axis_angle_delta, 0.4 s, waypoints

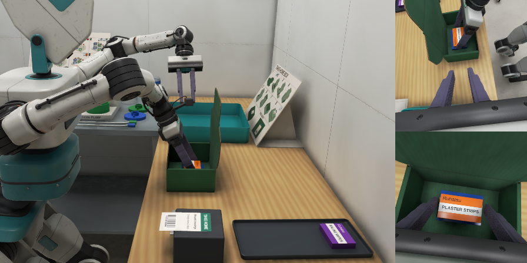R 511 10 40, 47 -2 -88, -3 -100 1, 111. L 499 233 200, 5 -55 -83, -100 -1 -6, 31. Camera 431 -1148 564, 7 94 -33, 100 -7 3

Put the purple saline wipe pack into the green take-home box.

right position: 0.2 -3.6 6.8; rotation: 0.50 -0.86 -0.14 0.2; gripper: 9.9
left position: 0.0 0.0 0.0
